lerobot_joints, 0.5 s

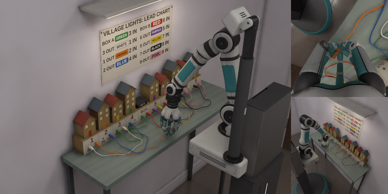R joints -10 7 141 13 32 15, 385 87 906, 0 12 -99, 96 -28 -4, 17, tips 0 -16 147, 16 -5 147, 9 13 146, -9 16 148, -17 -7 148. Torso joints 667. Base. Camera -800 1597 2229, 58 -64 -50, -74 -67 1
{"j1.pos": -9.9, "j2.pos": 7.3, "j3.pos": 140.7, "j4.pos": 12.8, "j5.pos": 31.5, "j6.pos": 15.4, "grip.pos": 11, "thumb_x.pos": 0.0, "thumb_y.pos": -15.8, "thumb_z.pos": 146.6, "index_x.pos": 15.8, "index_y.pos": -5.3, "index_z.pos": 147.0, "middle_x.pos": 9.3, "middle_y.pos": 13.1, "middle_z.pos": 146.1, "ring_x.pos": -8.7, "ring_y.pos": 16.1, "ring_z.pos": 147.6, "little_x.pos": -16.8, "little_y.pos": -7.4, "little_z.pos": 147.7, "t1.pos": 666.5, "forward.pos": 0.0, "left.pos": 0.0, "turn_left.pos": 0.0}

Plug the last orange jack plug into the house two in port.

{"j1.pos": -9.8, "j2.pos": 6.8, "j3.pos": 140.6, "j4.pos": 12.6, "j5.pos": 32.3, "j6.pos": 15.6, "grip.pos": 11, "thumb_x.pos": 0.0, "thumb_y.pos": -15.7, "thumb_z.pos": 146.6, "index_x.pos": 16.4, "index_y.pos": -5.2, "index_z.pos": 146.6, "middle_x.pos": 9.1, "middle_y.pos": 13.1, "middle_z.pos": 145.8, "ring_x.pos": -11.7, "ring_y.pos": 11.1, "ring_z.pos": 146.6, "little_x.pos": -14.7, "little_y.pos": -1.0, "little_z.pos": 146.0, "t1.pos": 666.5, "forward.pos": 0.1, "left.pos": 0.0, "turn_left.pos": 0.0}
